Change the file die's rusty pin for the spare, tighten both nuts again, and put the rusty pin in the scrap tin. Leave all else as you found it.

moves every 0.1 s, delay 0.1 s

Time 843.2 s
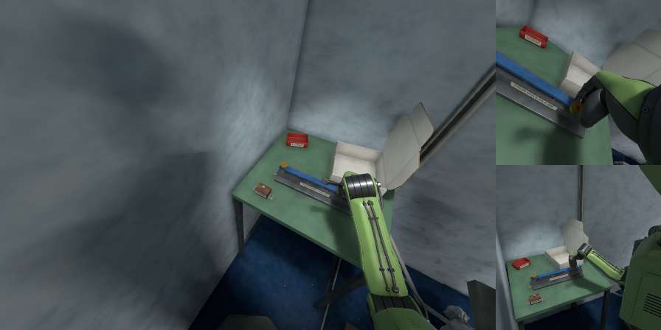C545 R583645355508599512552485584022t514528624i521567626m504565625r488559622e574629261 E501545

R458501501506485499500
R458501500506486500500
R458500500507486500500
R458501500508487500500
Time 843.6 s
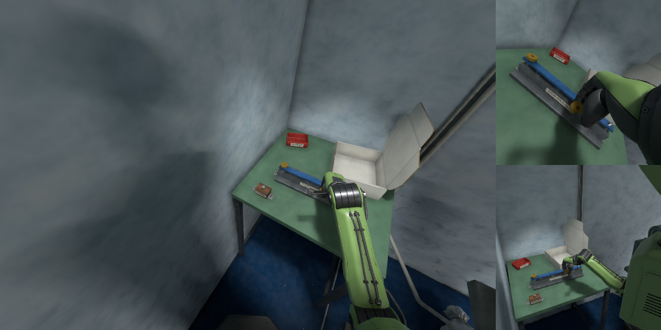C545 R566645356506597522533477591022t514528624i521567626m504565625r488559622e564634257 E501545

R459502501507488501500
R459506502501491503500
R460510503495493504500
R463517504491493503500
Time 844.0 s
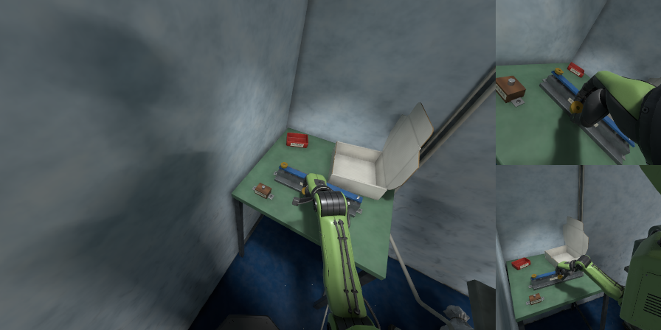C545 R550646357500596528520473594022t514528624i521567626m504565625r488559622e552638254 E501545

R468523504490493502500
R474528502490493501500
R480528502490493499500
R486527502490493498500
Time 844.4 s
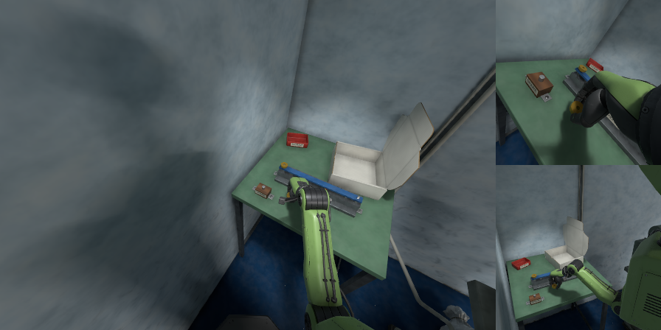C545 R538656357495599514511486598022t514528624i521567626m504565625r488559622e541638258 E501545

R490523502491493497500
R493518502492493497500
R495514501494494497500
R497510501
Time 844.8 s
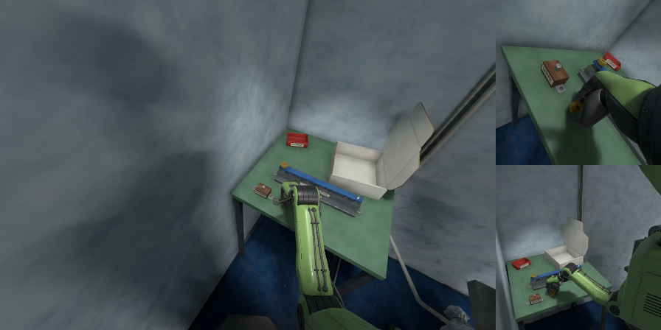C545 R534665358499600501500499600022t514528624i521567626m504565625r488559622e537637262 E501545

R499508500
R500505500
hold
hold
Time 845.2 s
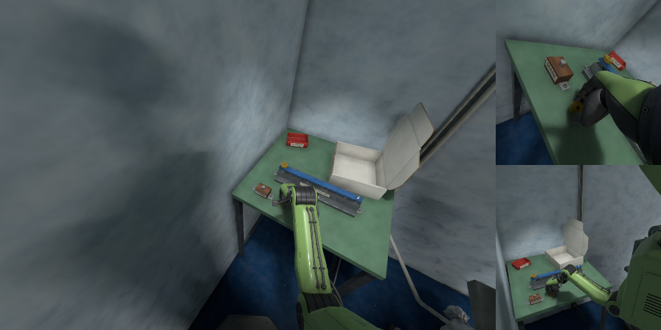C545 R533668358500600500499500600022t514528624i521567626m504565625r488559622e536637263 E501545

Rt502524492i500482494
Rt501518494i500486496m500495498
Rt500506499i500495499m500498500
Rt500499500i499501500m500501500r500501500
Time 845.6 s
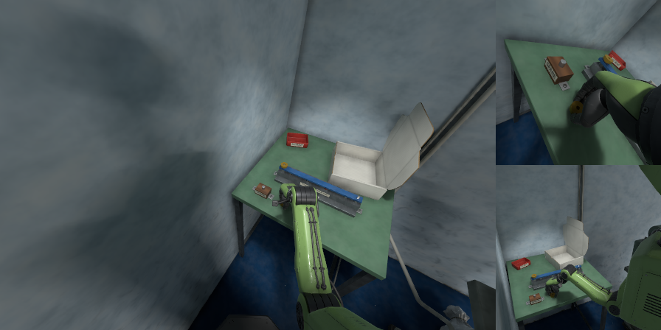C545 R533668358500600500499500600023t514528624i522567626m503565625r488559622e536637263 E501545

Rt501498500i499502500m500502500r500503500
Rt501498500i499504500m500503500r500504500
Rt501497500i500504500m500504500r500505500
Rt500492500i500507500m500508500r500512500
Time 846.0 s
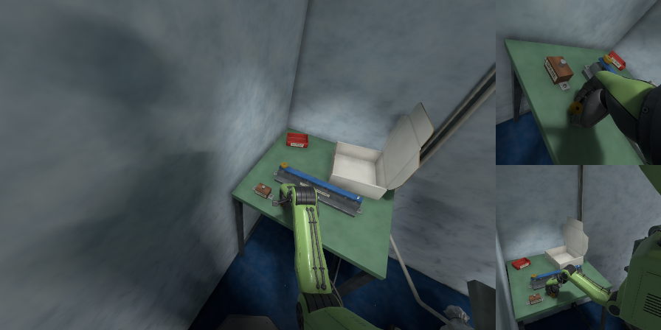C545 R534668358500600500499500600029t514525624i520570626m503568625r487562622e536637263 E501545

Rt500493500r500513500
Ri500503499
Rm501501500
Rt501500500
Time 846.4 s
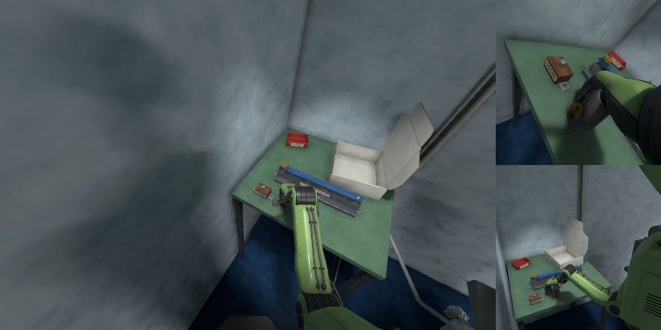C545 R534668358500600500499500600042t515518624i521576625m504575625r487576622e536637263 E501545

hold
R500499500
R500494500
R500487500
R502483500499503501500
R506482501499507503500
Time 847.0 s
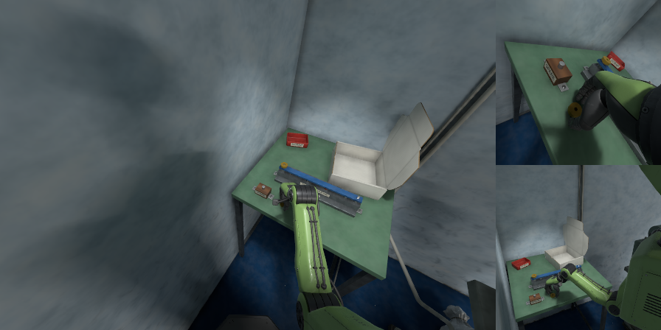C545 R534666358500600500499500600042t515518624i521576625m504575625r487576622e536637263 E501545

R511479502499509504500
R517474503499510503500
R525470505498512501500
R534471506498513500500
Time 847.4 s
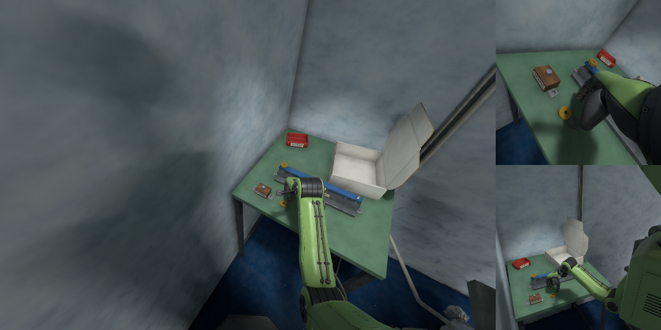C545 R537657358495600499510501599042t515518624i521576625m504575625r487576622e540635267 E501545

R541478508499513498500
R547485508499514497500
R549493508500514497500
R550498508500514497500
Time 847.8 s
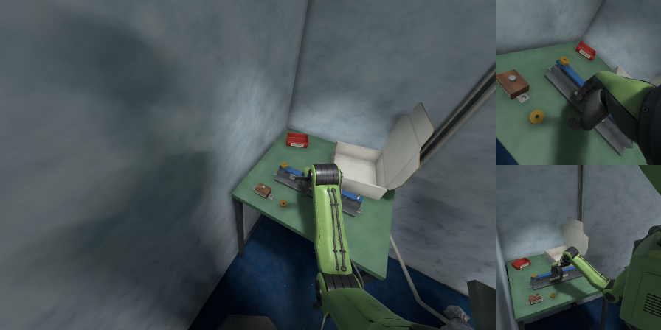C545 R553648361497600498529503596042t515518624i521576625m504575625r487576622e550631273 E501545

R550501508500514497500
R549501508500513497500
R544502507501512498500
R537503505501511499500
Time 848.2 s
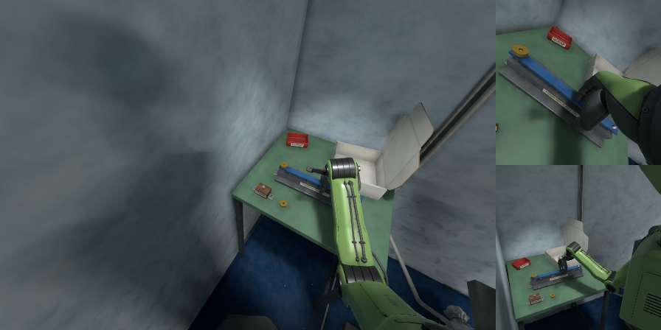C545 R573648365500600498547502588042t515518624i521576625m504575625r487576622e562627276 E501545

R528504503501510500500
R520503502502508501500
R511502501
R505501500500502500500
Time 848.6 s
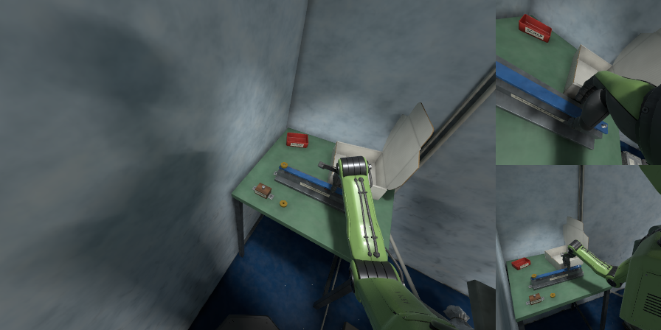C545 R585649367500600500559500581042t515518624i521576625m504575625r487576622e568624277 E501545

hold
R500499500500500500500
hold
hold
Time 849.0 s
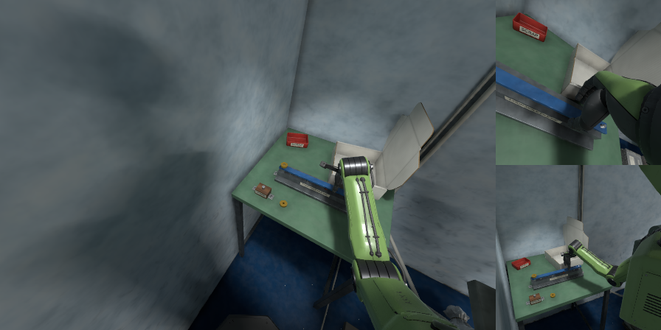C545 R586649367500600500561500580042t515518624i521576625m504575625r487576622e569624277 E501545

R500512500500499500500t500508500i500492500m500492500r500491500
R500522500500498500500t500512500i500489500m500488500r500488500
R499522500500498500500t500512500i500489500m500488500r500488500
R500512501t500503500i500499500m500499500r500495500
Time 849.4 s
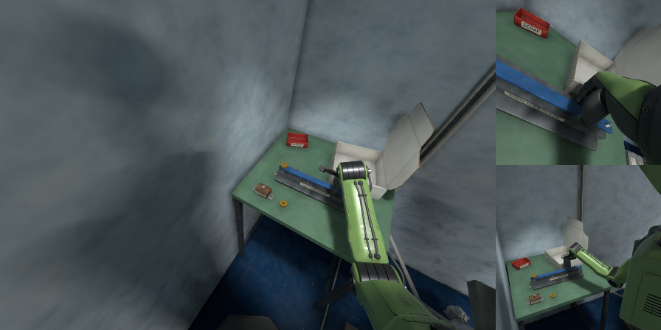C545 R586655367500600500559500581025t515527625i521567625m504566626r487567622e568625275 E501545

R500507500t501511496i500496498m500498498r500497499
Rt502521492i500491497m500496497r501495498
Rt503525490i500488496m500494497r501495498
R500499501t502522492
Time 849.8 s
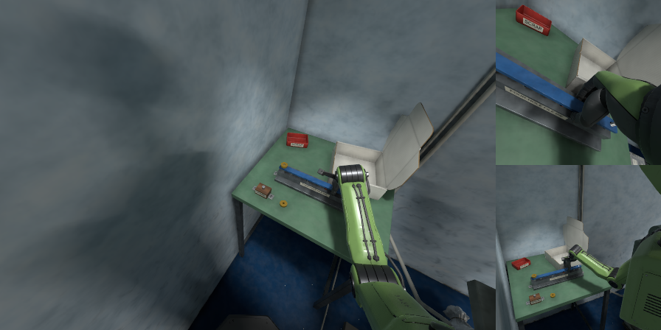C545 R586657367500600500559501581015t515533622i521562624m504563624r488565622e568626275 E501545

Rt502521493i500490497m500496499r500495499
hold
Rt502519493i499490497m500497500
Rt502519493m500497500r500497499
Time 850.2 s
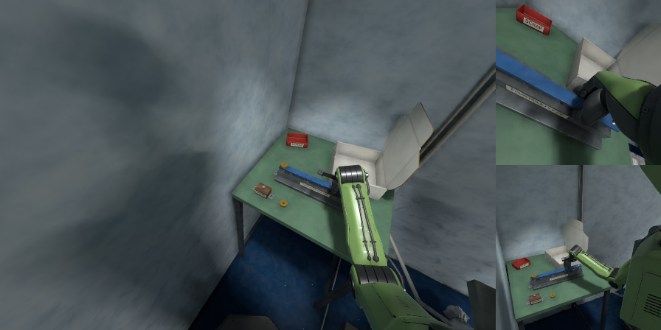C545 R586657366500600499559501581006t515537622i521558623m504558622r488560621e568626275 E501545

Ri499491497
R502497503m500498500
R502494502t502516494i500493498m500500501r500499500
R501489502t502512496i500495499m500501501
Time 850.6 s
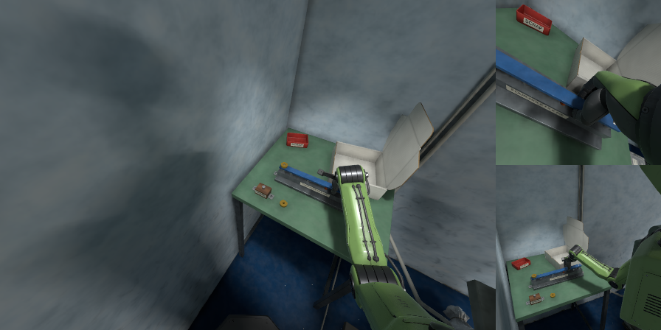C545 R586657366500600499559501581004t515538622i520557623m504555622r488559620e568626275 E501545

R501486502t502509498i500497500m500502501
R500485502t501505499i500498500m500503501r500500501
R498488499t501503499i500499500m500503501
R494492494t501501500i500501500m500503501
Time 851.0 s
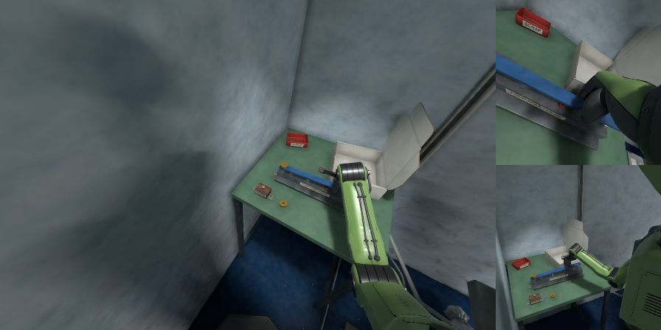C545 R586654366500600500559500581007t515537623i521560624m504558624r488560621e568625275 E501545

R489497486501499500500t500498501
R485497481501498500500t500497501m500502501r500499500
R480498477500496500500
R477498477500495500500i500499500
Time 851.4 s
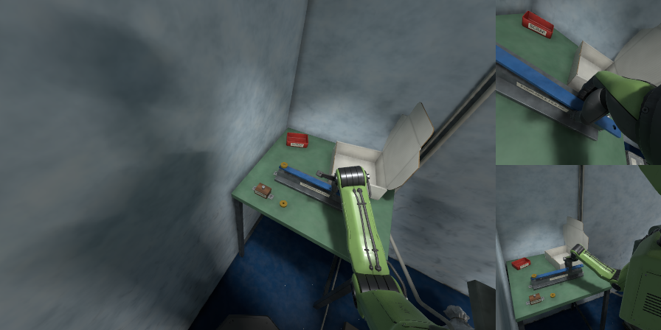C545 R582653360500600501557499582014t516532624i521563625m504560625r488560622e568628270 E501545

R475500477500494500500t500503499i500497500r500499500
R476502480500493500500t499506498i500496499
R482511486500494500500r500499499
R489520492500495500500m500499499r500499499
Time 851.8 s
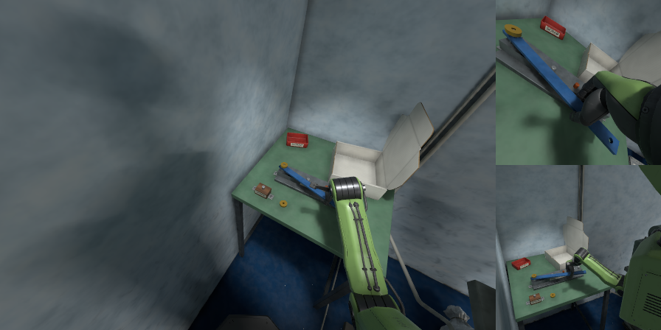C545 R573654352500600501550499587017t517530624i521565626m504561625r488558622e565632262 E501545

R494522497t497509497i500491497
R497517500500497500500t497514496i500488497m500497499
R498508501t497518494i500486496m500497499r500499500
R498502500500499500500t498520493i500485495m500496498
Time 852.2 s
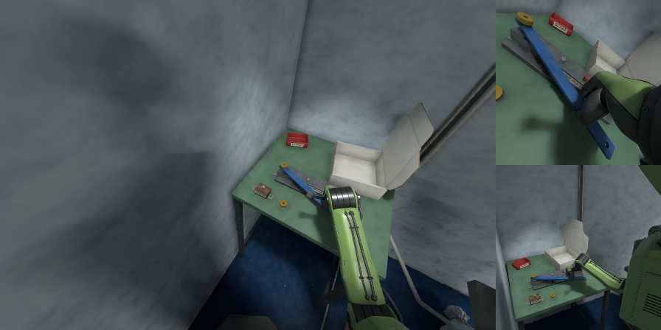C545 R571662350500600501546499589013t517533624i520563625m504559624r488558621e563635257 E501545

Rt498518494i500487496m500498499
R499501500t498515495i500489497r500499500
R499501500t498510497i500492498
Rt499504499i500497499
Rt500499500i500501500m500501500r500501500
Rt500498500i500501500m500503500r500503500
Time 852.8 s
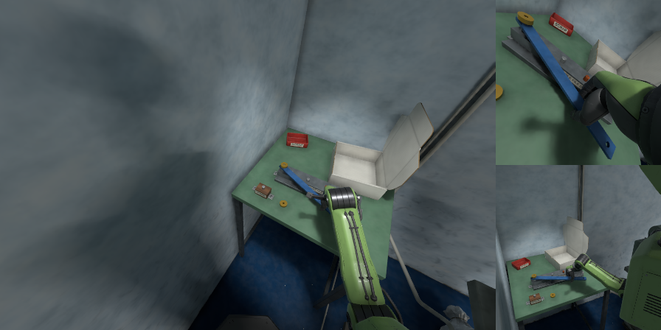C545 R571662350500600501547499588012t517533624i520564625m504556623r488556621e563635257 E501545

Rt500497500i500502500m500504500r500505500
Rt500496500i500503500m500505500r500505500
Rt499488500i500512500m500514502r500516501
Rt498489500i500510500m500513502r500513501
